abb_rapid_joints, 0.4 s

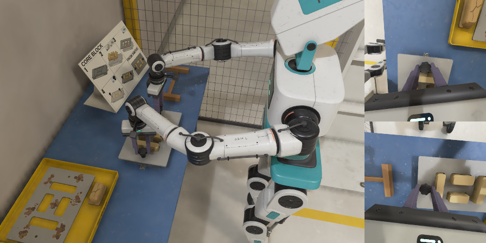R joints 77 5 -71 45 68 -93 -140, 607 -87 908, 0 0 -100, 6 100 0, 37. L joints 83 19 -86 54 -97 88 140, 605 173 907, 0 0 -100, 96 27 0, 37. Torso joints 394. Base. Camera 267 928 1942, 15 -67 -73, -98 -22 0
T_ROB_R: MoveAbsJ [77.3,5.2,-70.5,44.6,67.9,-93.4,-140.2], vmax, fine, tool0;
T_ROB_R: g_MoveTo 37.4;
T_ROB_L: MoveAbsJ [82.6,19.5,-85.6,54.1,-97.0,87.6,140.3], vmax, fine, tool0;
T_ROB_L: g_MoveTo 37.4;
Set_torso [393.5];
Set_base [0.0,0.0,0.0];

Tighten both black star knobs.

T_ROB_R: MoveAbsJ [75.7,4.3,-66.1,44.1,63.6,-94.9,-96.4], vmax, fine, tool0;
T_ROB_R: g_MoveTo 0.5;
T_ROB_L: MoveAbsJ [83.0,19.7,-86.6,54.5,-96.2,87.0,95.8], vmax, fine, tool0;
T_ROB_L: g_MoveTo 27.4;
Set_base [0.1,0.0,0.0];
